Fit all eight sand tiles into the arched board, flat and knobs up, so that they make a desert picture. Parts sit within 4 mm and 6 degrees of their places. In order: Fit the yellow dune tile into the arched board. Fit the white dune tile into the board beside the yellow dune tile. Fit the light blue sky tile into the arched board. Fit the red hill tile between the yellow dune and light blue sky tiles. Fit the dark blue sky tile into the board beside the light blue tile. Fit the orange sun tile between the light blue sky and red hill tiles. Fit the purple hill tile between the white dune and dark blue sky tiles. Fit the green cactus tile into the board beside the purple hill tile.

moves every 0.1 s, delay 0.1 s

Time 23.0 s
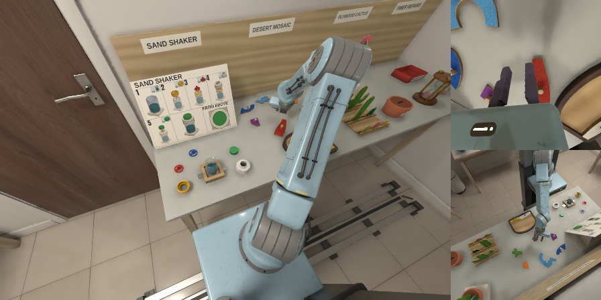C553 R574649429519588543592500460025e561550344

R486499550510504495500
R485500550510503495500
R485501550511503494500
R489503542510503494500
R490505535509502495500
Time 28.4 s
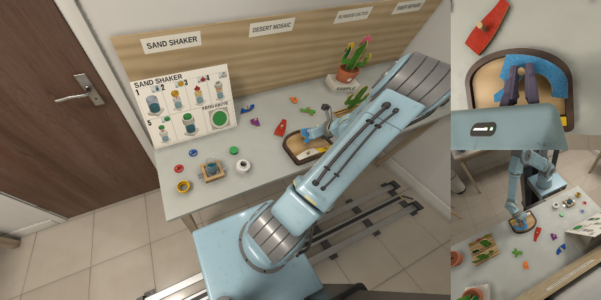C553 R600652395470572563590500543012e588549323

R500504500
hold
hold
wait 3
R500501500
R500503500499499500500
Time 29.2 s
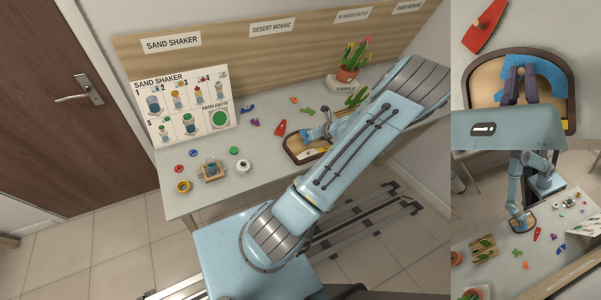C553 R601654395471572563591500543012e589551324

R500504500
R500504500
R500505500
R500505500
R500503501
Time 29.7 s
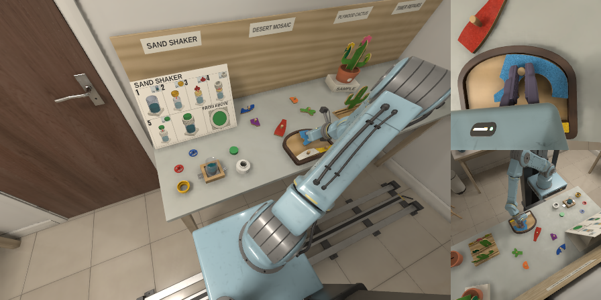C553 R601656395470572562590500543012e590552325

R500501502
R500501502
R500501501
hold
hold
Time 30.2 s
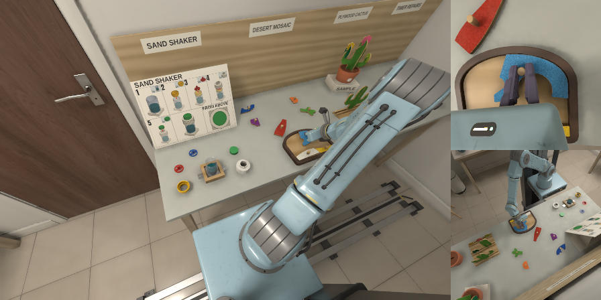C553 R601657395470572562590500543012e590553325

R500501500500500501513
hold
hold
hold
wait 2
R502491499
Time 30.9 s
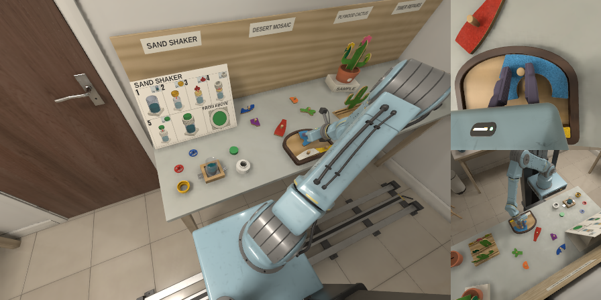C553 R601657395469572562590501543025e591553325

R503483499500497500500
R501485499500490499500
R498491499500484500500
R496494500500482500500
R495495500500481500500
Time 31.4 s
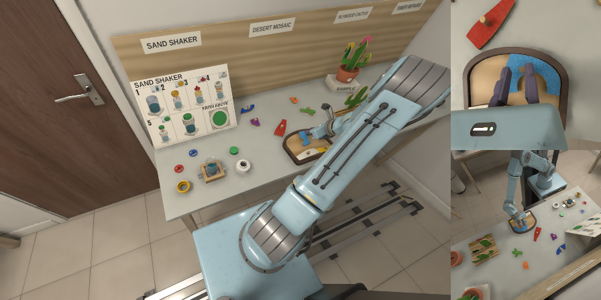C553 R601651395462572558583500555025e589552325

R493496501500481500500
R492497500500481500500
R492498500500482500500
R492499501500481500500
R492500501500481500500
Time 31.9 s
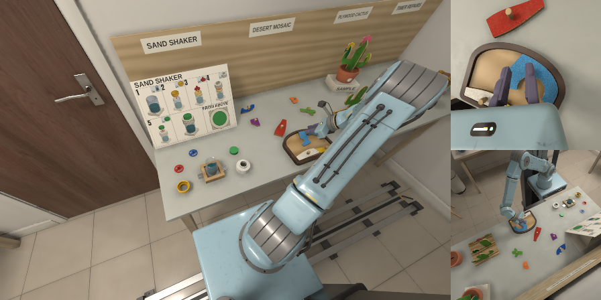C553 R597649395444572541559500581025e591555328

R492499501500482500500
R492499500500482500500e504511507
R492499500500481500500e504511507
R493500500500481500500
R493500501500481500500
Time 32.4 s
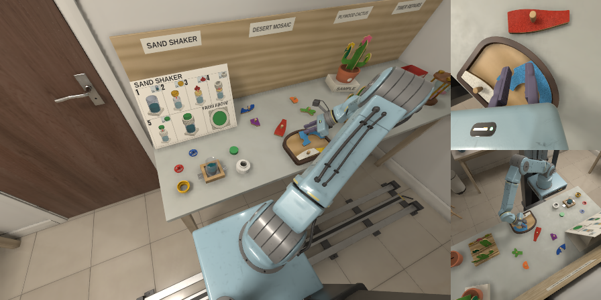C553 R593648395434573518527500596025e592561332

R493500501500481500500
R493500500500481500500
R493500500500481500500
R493500500500482500500
R493499500500482499500
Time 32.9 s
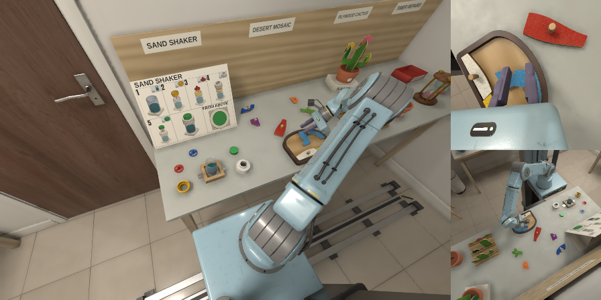C553 R589648395432573494491500600025e592567338

R493500500500481499500
R495500500500482500500
R494500501500481500500
R494500501500481500500
R494500501500482500500
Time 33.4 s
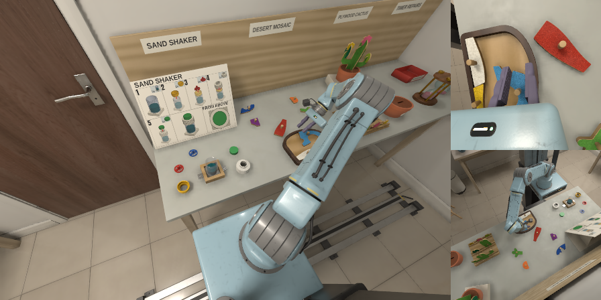C553 R586648395439573470456500590025e589572345

R495500500500482500500
R495500500500481500500
R495500501500481500500
R495500501500482500500
R495500501500481500500
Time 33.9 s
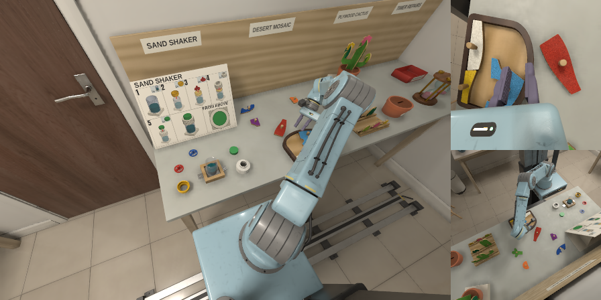C553 R583648396453574451428500569025e584576351

R495501501500481499500
R495501501501481499500
R496500501501482500500
R496499502500482500500
R496500502500481500500e489500506
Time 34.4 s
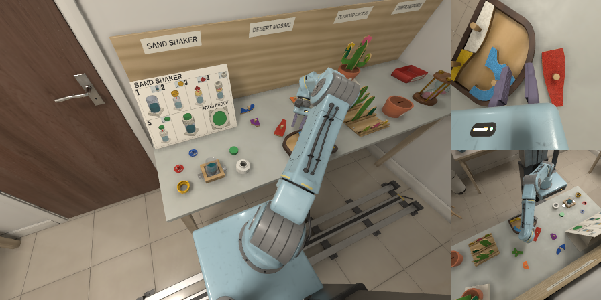C553 R581648396474574439408500539025e577577356

R495501502500481500500e489499505
R496500502500482500500e488497505
R496500503500481500500e487496504
R496500502500481500500
R496501502500481500500
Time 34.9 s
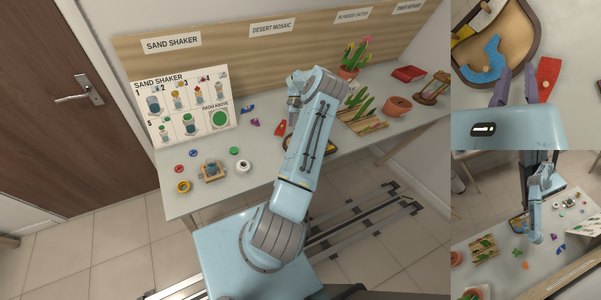C553 R578648397497574433400500504025e570576359

R496500503501481500500
R496500503501482500500
R496500503501481500500
R495501504500481500500
R495500504500482500500
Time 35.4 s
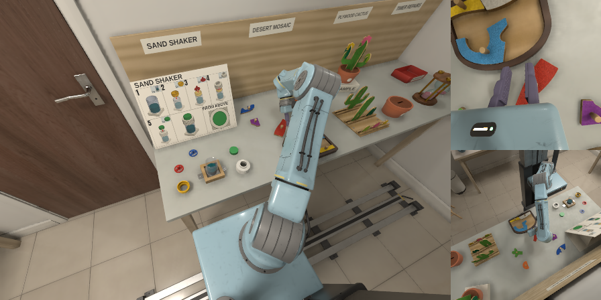C553 R576649399520575437405500469025e563572360

R496501504500481500500
R496501504501483500500e495493497
R497500502501490500500e499496498
hold
R500500500
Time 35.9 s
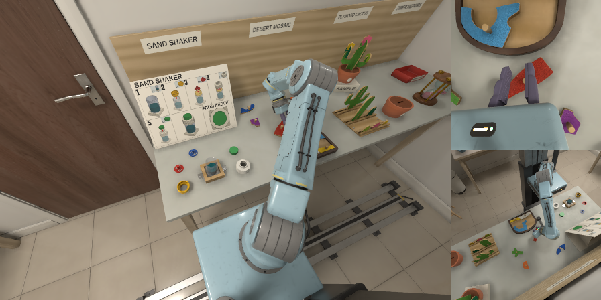C553 R574649401538575447419500442025e560568359

R500500500500500500500
R500500500500499500500
R498501502500492500500
R496501504500485500500
R495501504500482500500
R495501504500481500500
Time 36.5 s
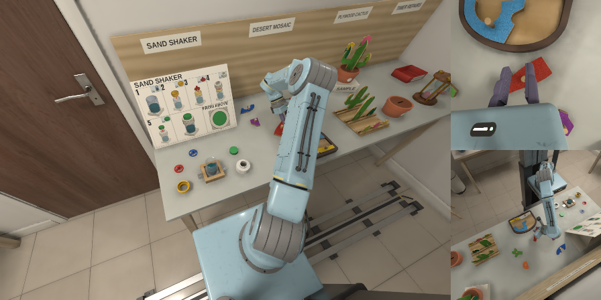C553 R573649402545575452426500432025e558567358

R495501504500481500500
R495501505500481500500e498492495
R495501505500481500500e500493495
R495502505501481500500
R495503505501482500500
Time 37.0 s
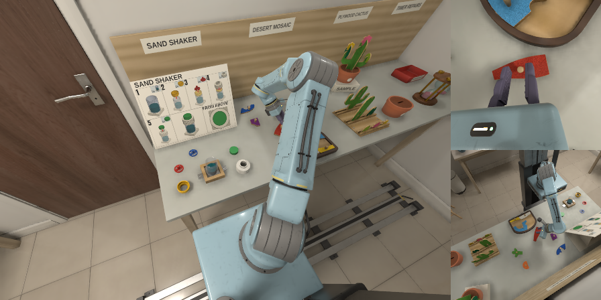C553 R570650404559575470455500411025e556562356

R496504504500482500500
R498505503500486501500
R499506502500490501500
R502507501500495500500
R502506500
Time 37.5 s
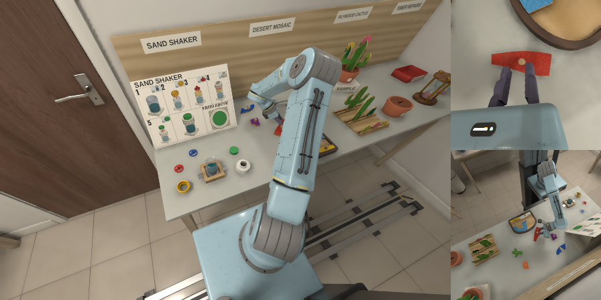C553 R569652406564576489483500401025e555560354

R502503500
R501501500
hold
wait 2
R502502500
R505505500
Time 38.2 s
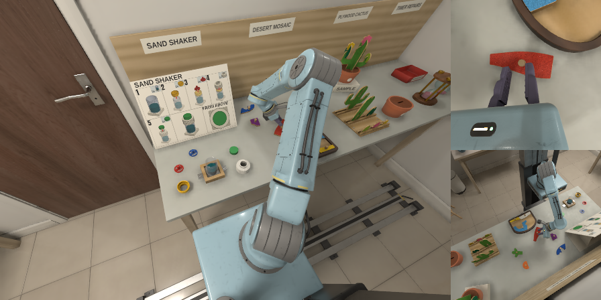C553 R570654406565576490484500401025e556560355

R508510499
R508513499
R506511499500500501500
R504507499
R502504499
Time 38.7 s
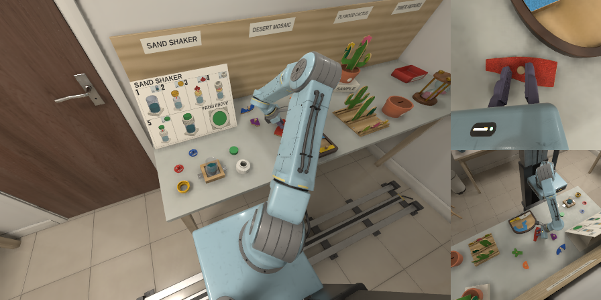C553 R573659406564576490484500401025e558563356

hold
R500501500
hold
hold
R500500500500500500485
hold
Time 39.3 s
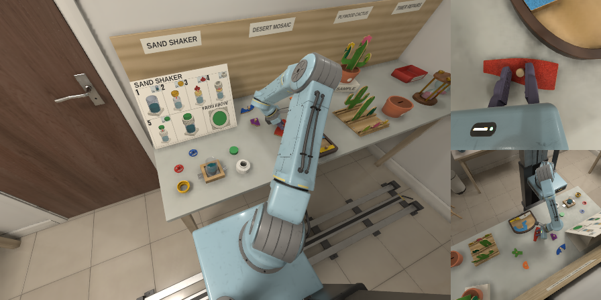C553 R573660406564576490484500401025e559564356

hold
hold
R500500500500500500497
hold
R500496500
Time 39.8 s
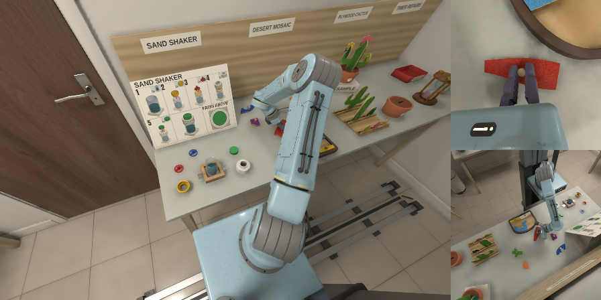C553 R573660406564576490484500401012e559564356

R500489500e502494495
R500484500500497500500
R501485501500492501500
R501486501500488502500
R504486500500484503500
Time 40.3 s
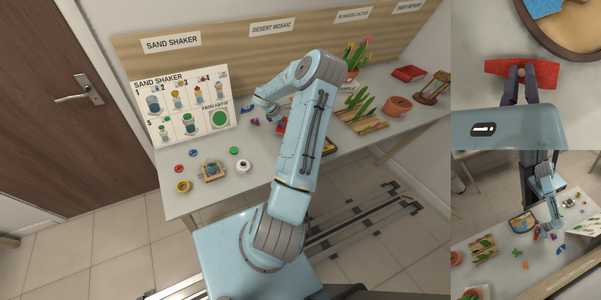C553 R573654406564576494490500401012e559559353

R506487498500482504500
R508490496500482504500
R510493494500482503500e516485479
R511494494500482503500
R512495493499482503500
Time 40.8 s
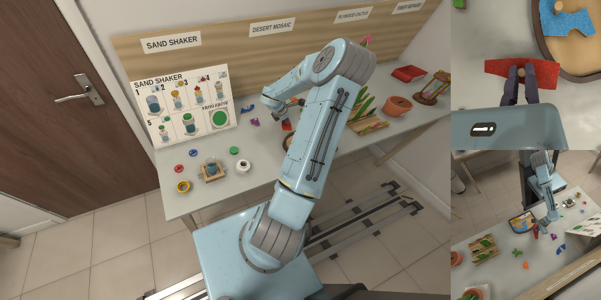C553 R577648404558580514522500403012e565550342

R512497493499481502500
R513498493499481502500
R512499493499482502500
R512498493499482502500e516494480
R512499492499482502500
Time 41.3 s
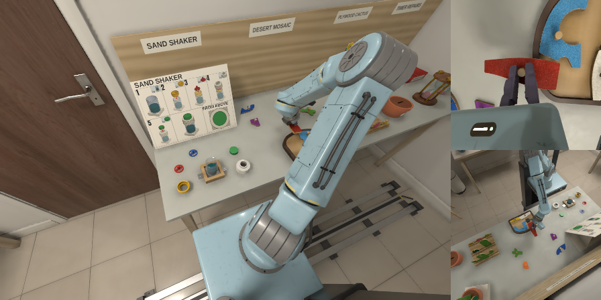C553 R584647400547583531555500417012e572544331

R513499492499481501500
R512499492500481501500
R512500492500481501500
R513500492500482500500
R512500492500482500500
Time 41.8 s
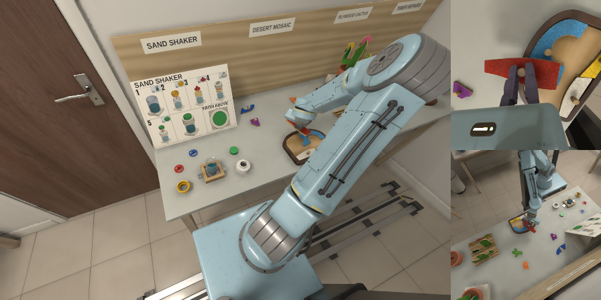C553 R590646396532584544581500441012e579542321

R512500492500481500500
R512500492501481500500
R512500492501482500500
R512500491501482500500
R511499492502482499500
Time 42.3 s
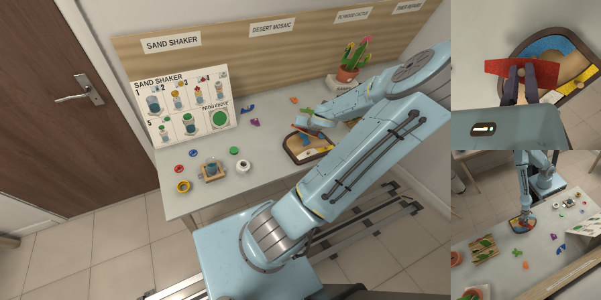C553 R597646391515583553596500473012e585541312

R512500491502481500500
R512500491502481500500
R511500492502482500500
R511500491503482501500
R511501492503482501500
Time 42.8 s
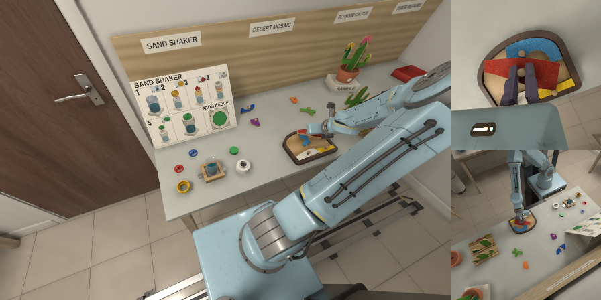C553 R603646387495581558600499509012e591543306

R512501491503482501500
R511503491503481501500
R509506492503482501500
R506509494503483501500
R503510497502486501500
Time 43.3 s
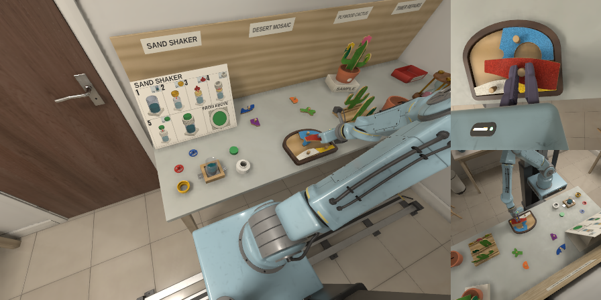C553 R609648382473578557590500543012e600549302

R500510499501490501500
R499509500501494501500
R500508500
R500506500
R500504500500500500500
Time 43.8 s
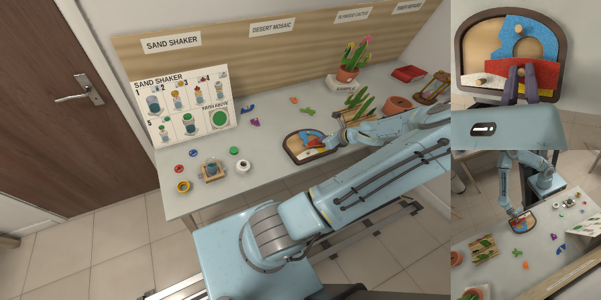C553 R609653381463576554582500557012e605555303

hold
R500500500
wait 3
R500501500
R500503500
R501504500
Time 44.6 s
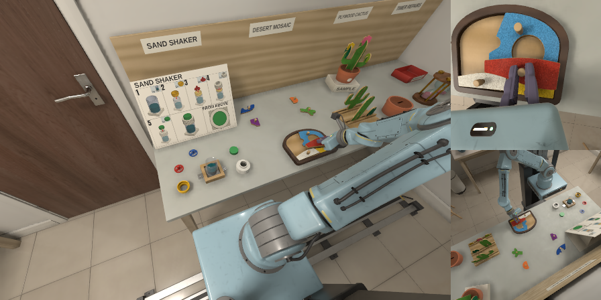C553 R609654381463576554582499557012e606556303

R500504500
R500505500
R500505500
R500504500500501500500
R500502499
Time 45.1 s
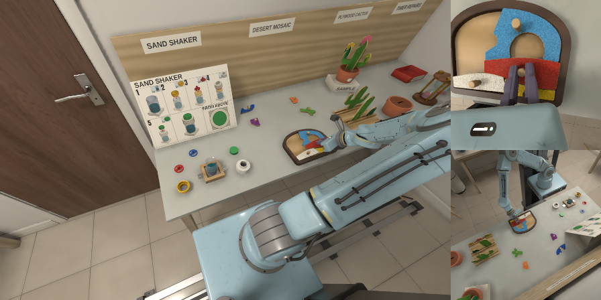C553 R610656381463576554582499557012e607557303

R500501499500501500500
hold
hold
R501500500500500500513
hold
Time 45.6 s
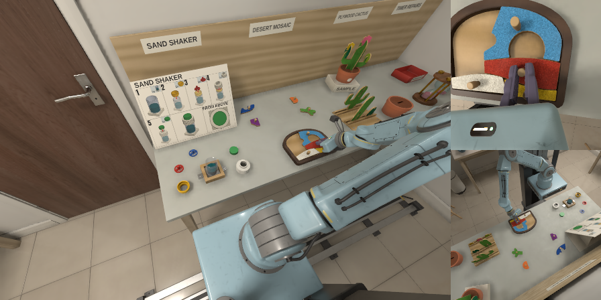C553 R609657381464576554583500556012e607558303

R500500500
hold
hold
hold
R502493500
R502485501
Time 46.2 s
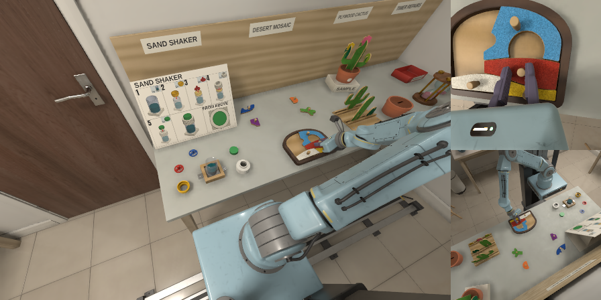C553 R610657381464576554583500556025e607558303

R495481507500497500500
R485482516500494500500
R473489527501492500500
R464496533501491501500
R459499536500490501500
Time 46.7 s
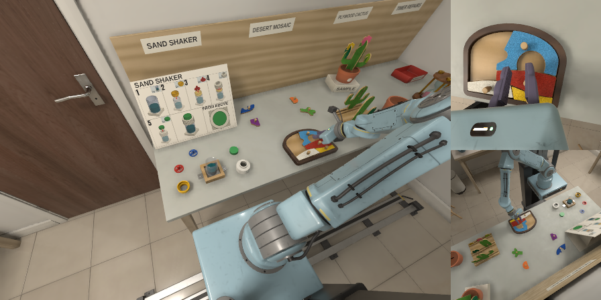C553 R604649388460576552578499562025e602553308

R458499536501490501500
R459499536501490501500e489509529
R460500536501491501500e488510530
R459500535501491500500e486510531
R459500536500490500500e484512532
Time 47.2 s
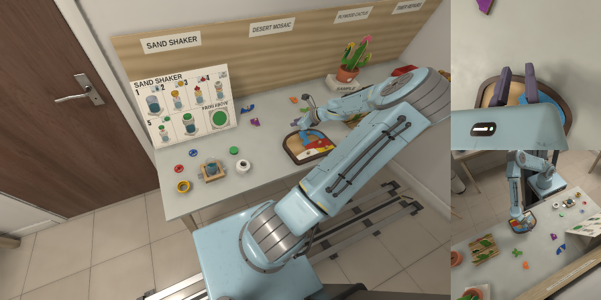C553 R581648407449574544565500576025e595557325

R460500535500490501500
R460501535501490501500
R459500535501490501500
R459501536501490501500
R459502536501490501500
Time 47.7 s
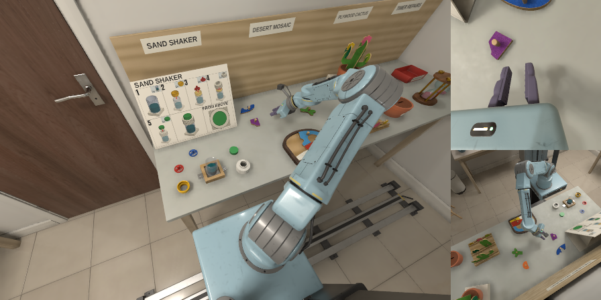C553 R559648427441573534550500587025e585565343

R460503535500491501500
R465504530500492501500
R473507523501493501500
R482508514501496500500
R488509508500498500500e488509509
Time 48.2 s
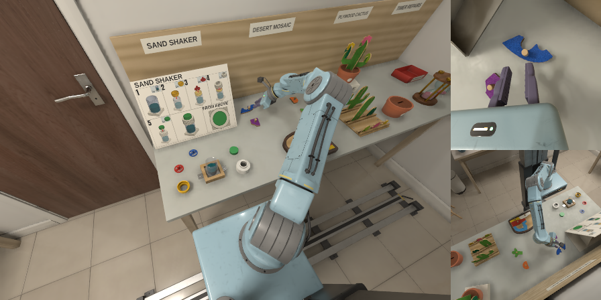C553 R539650444435572524534500594025e573578359

R494507503
R498505501
R500502500
hold
hold
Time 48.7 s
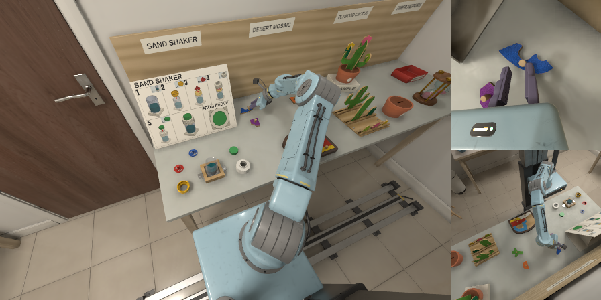C553 R536654447434572523533500595025e569581362

R500500500
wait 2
R498503501
R495506501
R493510502
R494512502
R495510502
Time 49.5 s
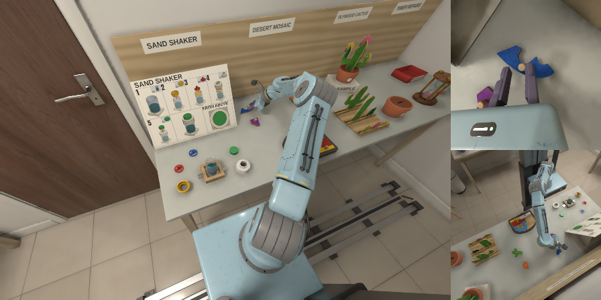C553 R534657447434572523533500595025e569583363

R497507501500501500500
R499504501
R500503500
hold
hold
